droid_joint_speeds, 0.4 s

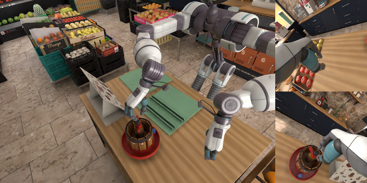R joints 116 0 -87 63 57 -81 71, 884 212 1135, 1 0 -100, 99 -10 1, 24, tips 22 34 153, 34 78 155, 9 80 154. L joints 136 74 -121 105 58 -66 73, 720 535 1044, 0 0 -100, -83 -55 0, 12, tips 21 -35 153, 23 -81 155, 8 -54 92. Torso joints 484. Base. Camera 1136 698 1806, -36 -64 -68, -82 56 -10

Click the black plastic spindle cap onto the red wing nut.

[0.04, 0.53, 0.05, 0.92, 0.13, 0.03, -0.12, 0.51, 0.000, -0.032, 0.000, 0.000, 0.033, 0.000, 0.000, 0.034, 0.000, 0.00, 0.01, 0.00, -0.01, 0.01, 0.01, -0.01, 0.90, 0.000, 0.000, 0.000, 0.000, 0.000, 0.000, 0.000, 0.000, 0.000, -0.002, 0.000, 0.000, 0.000]
